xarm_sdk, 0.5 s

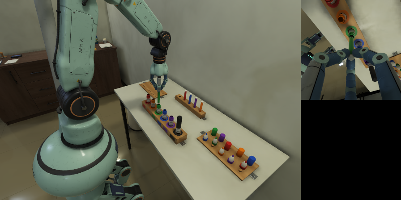R 353 61 210, -1 1 -100, 50 -87 -1, 7, tips 0 -10 146, 10 6 146, -11 6 146. Base. Camera -7 -508 609, 39 72 -58, 87 -49 -2
arm.set_servo_cartesian([353.3, 60.7, 209.6, -179.5, 0.3, 30.0])
arm.set_gripper_position(41)
arm.move_thumb(0.0, -10.4, 146.1)
arm.move_index(9.9, 6.1, 146.2)
arm.move_middle(-10.6, 6.0, 146.0)
base.move(0.0, 0.0, 0.0)

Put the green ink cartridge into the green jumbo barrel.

arm.set_servo_cartesian([354.6, 60.6, 170.6, -179.5, 0.2, 30.0])
arm.set_gripper_position(0)
arm.move_thumb(0.0, 1.4, 139.5)
arm.move_index(-5.2, -2.9, 136.6)
arm.move_middle(4.7, -2.4, 136.4)
base.move(0.0, 0.2, 0.0)
